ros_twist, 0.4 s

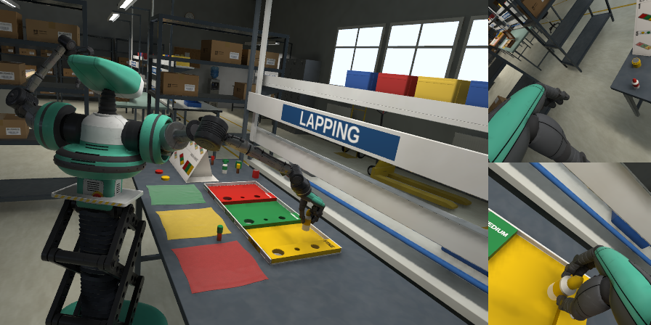R -10 -822 950, 1 1 -100, 48 -88 0, 22, tips 16 27 125, 24 65 126, 6 63 125, -10 43 56, -22 42 51. L 438 318 1312, 0 0 -100, -100 0 0, 96, tips 15 12 123, 21 -106 124, 4 -106 125, -13 -107 122, -28 -104 102. Base. Camera -1217 -618 1491, 96 5 -27, 9 -99 11

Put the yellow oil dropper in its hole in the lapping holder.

right_twist: {linear: {x: 0.000, y: 0.000, z: 0.000}, angular: {x: 0.00, y: 0.00, z: 0.00}}
right_gripper: {position: 0.007}
right_thumb: {thumb_x: 0.000, thumb_y: 0.000, thumb_z: 0.000}
right_index: {index_x: 0.000, index_y: 0.000, index_z: 0.000}
right_middle: {middle_x: 0.000, middle_y: 0.000, middle_z: 0.000}
right_ring: {ring_x: 0.000, ring_y: 0.000, ring_z: 0.000}
right_little: {little_x: 0.000, little_y: 0.000, little_z: 0.000}
left_twist: {linear: {x: -0.001, y: -0.001, z: 0.000}, angular: {x: 0.00, y: 0.00, z: 0.00}}
left_gripper: {position: 0.096}
left_thumb: {thumb_x: 0.000, thumb_y: 0.000, thumb_z: 0.000}
left_index: {index_x: 0.000, index_y: 0.000, index_z: 0.000}
left_middle: {middle_x: 0.000, middle_y: 0.000, middle_z: 0.000}
left_ring: {ring_x: 0.000, ring_y: 0.000, ring_z: 0.000}
left_little: {little_x: 0.000, little_y: 0.000, little_z: 0.000}
cmd_vel: {linear: {x: -0.132, y: -0.073}, angular: {z: -0.005}}
